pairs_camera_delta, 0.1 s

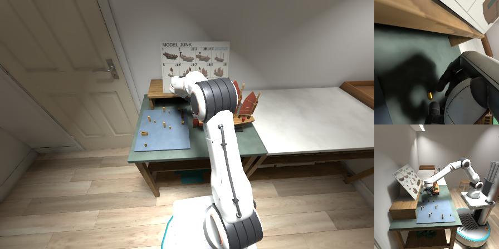R 104 -44 903, 20 87 46, 84 -39 38, 13, tips 24 42 155, 25 91 157, 9 62 106, -14 57 94, -30 55 85. Base. Head -8 47. Camera 648, 0 -68 -73

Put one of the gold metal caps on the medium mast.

position x=+0 y=+4 z=+5 grip=-1 thumb thumb_x=+0 thumb_y=+0 thumb_z=+0 index index_x=+0 index_y=+0 index_z=+0 middle middle_x=+0 middle_y=+0 middle_z=+0 ring ring_x=+0 ring_y=+0 ring_z=+0 little little_x=+0 little_y=+0 little_z=+0 | base forward=+0 left=+0 turn_left=+0.0
